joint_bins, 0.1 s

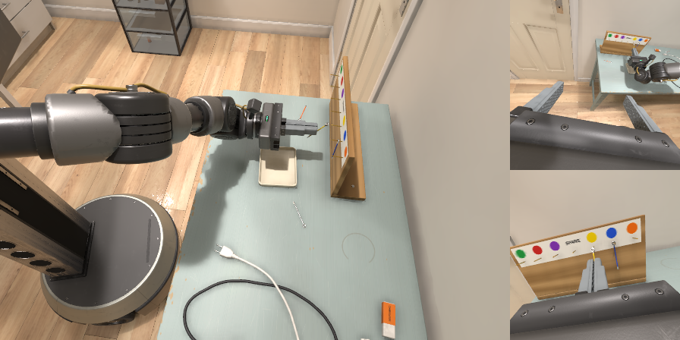R joints 74 -10 -132 52 -21 -82 -28, 750 -45 111, 97 -26 4, -26 -97 0, 1. L joints 37 98 -23 139 -45 -4 -67, 446 387 330, 70 -36 -62, -46 -89 0, 110. Torso joints 748. Base. Camera 550 -484 642, 8 54 -84, 99 -14 0

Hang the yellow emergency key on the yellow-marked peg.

128 127 127 126 129 128 128 0 128 128 128 128 128 128 128 255 128 128 128 128
